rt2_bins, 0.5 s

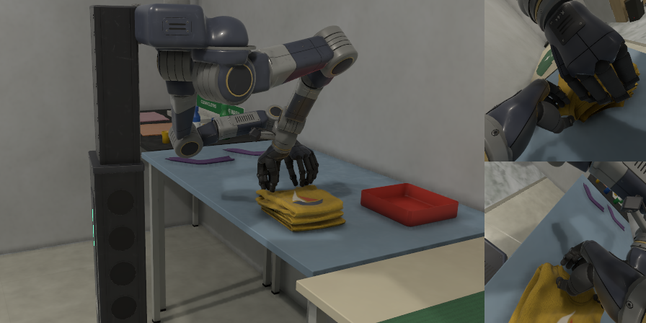R 348 186 75, 1 -11 -99, -13 99 -11, 26, tips 15 26 124, 21 67 126, 4 67 125, -12 68 122, -28 70 109. L 460 210 76, 9 -23 -97, -20 95 -24, 26, tips 15 -27 125, 21 -67 126, 4 -67 125, -13 -68 122, -27 -70 109. Base. Camera -248 -1291 564, 32 92 -25, 95 -32 2

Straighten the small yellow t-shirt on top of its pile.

0 128 127 115 128 128 128 185 128 128 128 128 128 128 128 128 128 128 128 128 128 128 128 128 127 116 128 128 128 187 128 128 128 128 128 128 128 128 128 128 128 128 128 128 128 128 128 128
